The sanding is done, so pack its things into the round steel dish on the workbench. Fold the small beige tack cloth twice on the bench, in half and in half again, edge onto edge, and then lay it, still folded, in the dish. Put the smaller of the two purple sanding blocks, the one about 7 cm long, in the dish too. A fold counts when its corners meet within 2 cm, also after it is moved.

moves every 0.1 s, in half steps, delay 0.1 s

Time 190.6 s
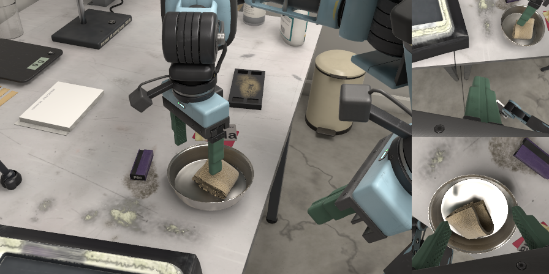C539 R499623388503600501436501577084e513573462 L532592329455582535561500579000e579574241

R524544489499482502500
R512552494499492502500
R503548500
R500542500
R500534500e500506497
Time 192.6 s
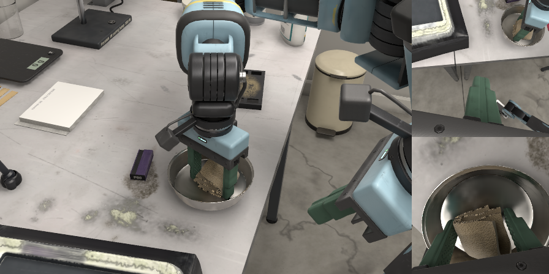C539 R504638385500600500425500566063e513578462 L532592329455582535561500579000e579574241

R500502500
hold
hold
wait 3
R500500500500500500508
R499498502500500500519
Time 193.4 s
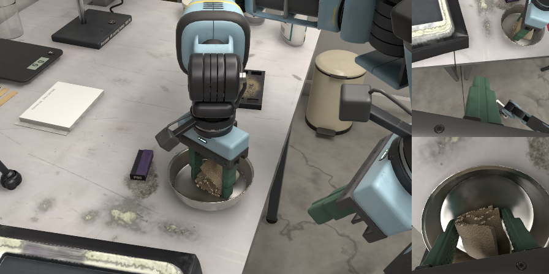C539 R504638385500600500425500566058e513578462 L532592329455582535561500579000e579574241

hold
R496498502500500500505
hold
R500496500
R500484500
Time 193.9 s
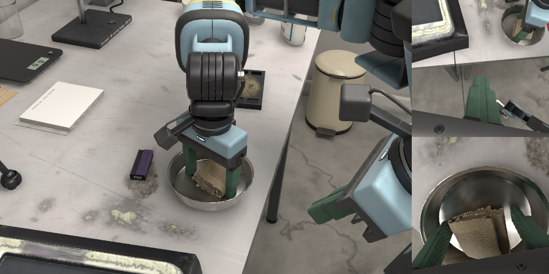C539 R504638386500600500425500566080e513578462 L532592329455582535561500579000e579574241

R500472500
R500456500
R500448500
R500452500
R500466500
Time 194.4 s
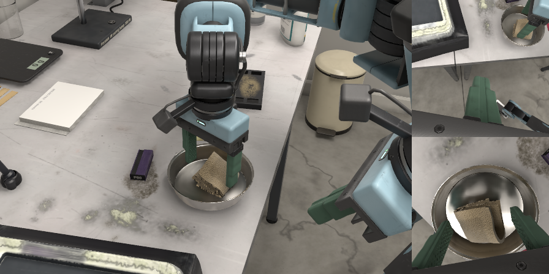C539 R504628386500600500425500566080e513575462 L532592329455582535561500579000e579574241

R500482500
R500496500
hold
hold
R489496511501510498503
R475492521502520497500
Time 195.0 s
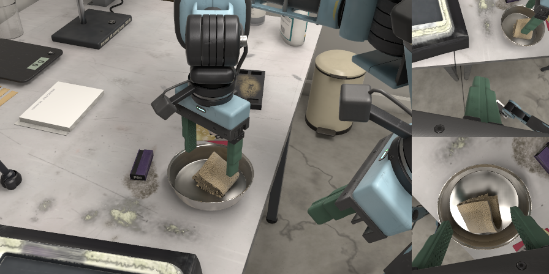C539 R504624386500600500425500566080e513574462 L532592329455582535561500579000e579574241

R466492527502528494500
R462494526502532494500
R458498521502534494500e503496505
R459502516503536492504e498496499
R460502515503536492500e497496495
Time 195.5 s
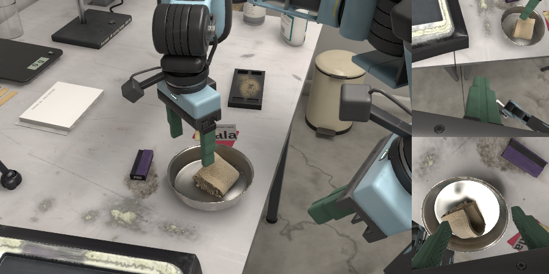C539 R495622392506600501445502583083e515573465 L532592329455582535561500579000e579574241

R462502513503534492500
R463504511503536492500
R463506511503536492504
R460504512504536495500
R459506513504534495500
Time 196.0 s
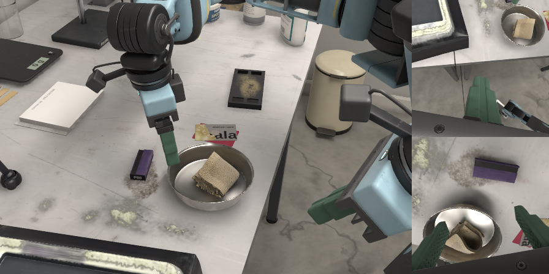C539 R484623396514599501477503597091e513573463 L532592329455582535561500579000e579574241

R456512517503534492500
R452518518503534492500
R456520517504526495500
R466520514501516498500
R481512508500508500500
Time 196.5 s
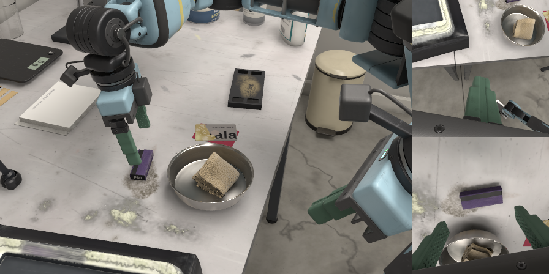C539 R472627400520598498508500600091e511575459 L532592329455582535561500579000e579574241

hold
R500500500
hold
R500502500
R503512500
R506526499
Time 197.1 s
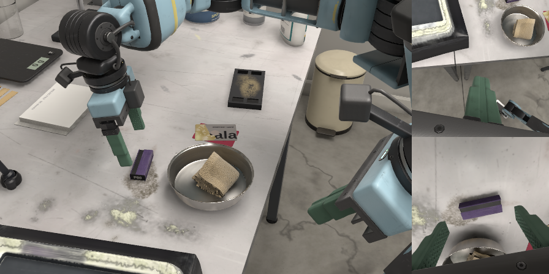C539 R470628401520598498511500599091e511575459 L532592329455582535561500579000e579574241

R507538498
R508544499
R508540499500498500500
R506530499
R504516498
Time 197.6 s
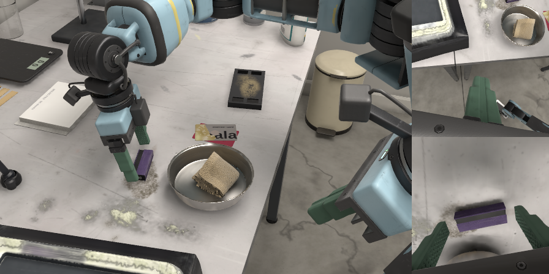C539 R471638401521598498511500599091e511578459 L532592329455582535561500579000e579574241

hold
R500500500
hold
R500500500500500500468
hold
hold
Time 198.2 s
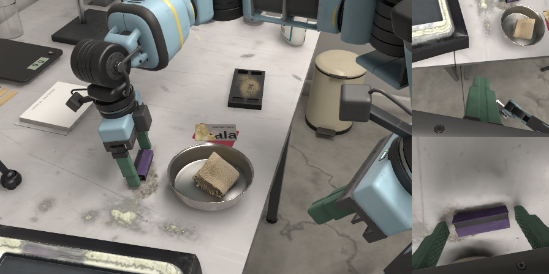C539 R472640401521598498510500599090e511579459 L532592329455582535561500579000e579574241

hold
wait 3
R500498500500500500493
hold
hold
R500496500500502500504
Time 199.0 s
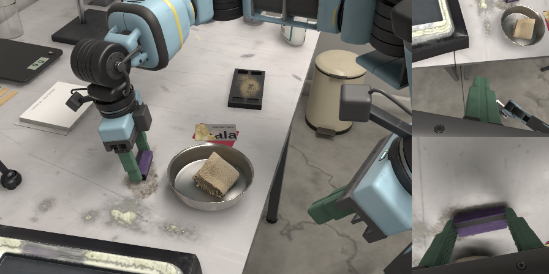C539 R472640401521598498510500599064e511579459 L532592329455582535561500579000e579574241

R501484498
R505468497500504500500e502482504
R512446494500506500500
R520430490500510500500
R534436483500518500500
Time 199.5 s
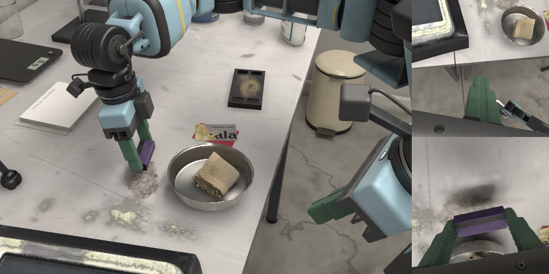C539 R474631400520598497514500599065e512576460 L532592329455582535561500579000e579574241

R546452478500526500500
R555474472498532499500
R558490472498534499500
R558500472500532497500
R558502472498532499500
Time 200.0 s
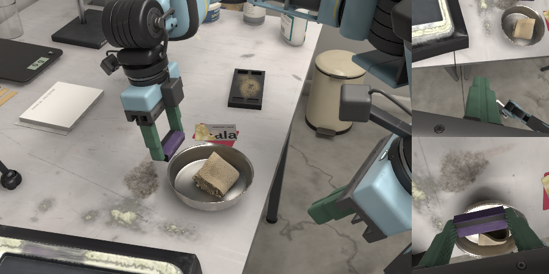C539 R488622393519598492540500592065e514573464 L532592329455582535561500579000e579574241

R555504472500534500500
R554504474500532500500
R546502478500526500500
R534502483498520499500
R517502491500510497500
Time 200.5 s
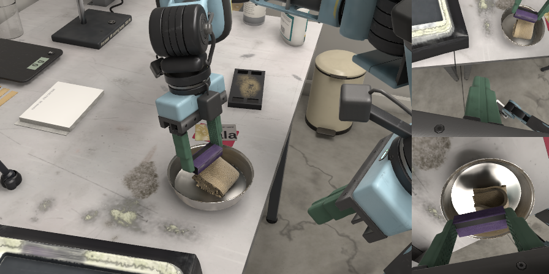C539 R502623386515598487564500577065e516574466 L532592329455582535561500579000e579574241

hold
R500500500500500500500
hold
hold
R499508502
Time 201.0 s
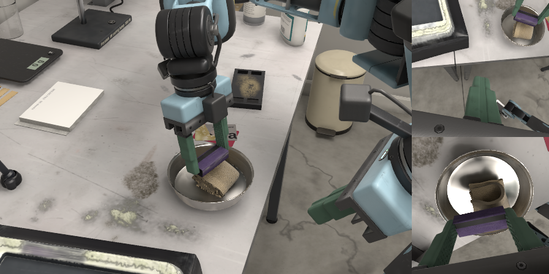C539 R503623385516598486566500575065e516574466 L532592329455582535561500579000e579574241

R498518503e502498501
R496522502
R495522503
R496522505
R496520505
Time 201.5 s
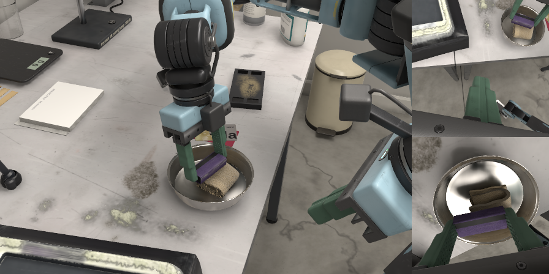C539 R502628386516598486566500575065e516574467 L532592329455582535561500579000e579574241

R495518503
R495516503
R498512503
R499510502
R500508500
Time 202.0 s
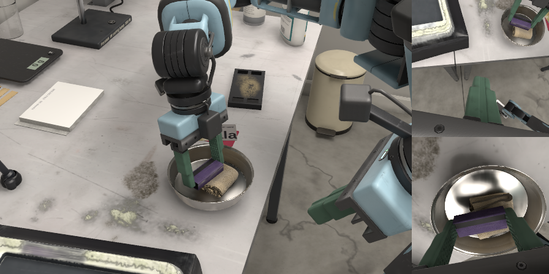C539 R501632387516598486566500575065e517576467 L532592329455582535561500579000e579574241

R500506500
hold
hold
R500498500
R500494500500502500500
R502494504500506500500
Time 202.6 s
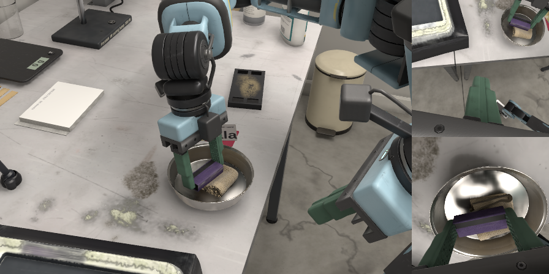C539 R501633387516598486566500575065e517576467 L532592329455582535561500579000e579574241

R502498507500512500500
R501500508500514500500
R501500508500516500500
R503500510500516500500
R504500508500512500500
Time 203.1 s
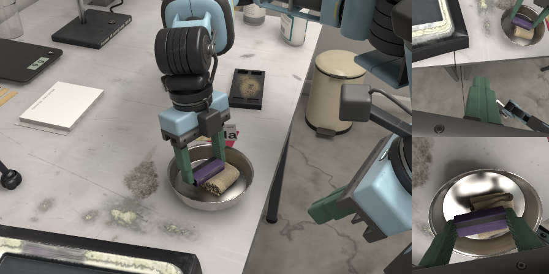C539 R501632388514598485573500569065e519576470 L532592329455582535561500579000e579574241

R502500504500508500500
hold
hold
R500482500
R500466500500498500500
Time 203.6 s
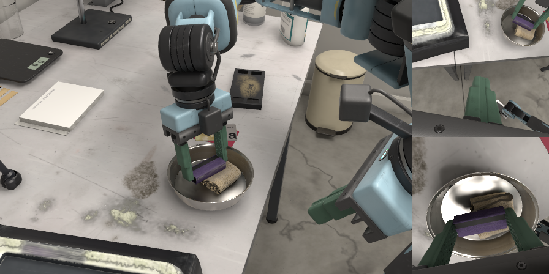C539 R502632390513598484578500562065e520576471 L532592329455582535561500579000e579574241

R500460500500490500500
R501464498500482500500
R501476498500472500500
R503490500500466500500
R503498500500466500500
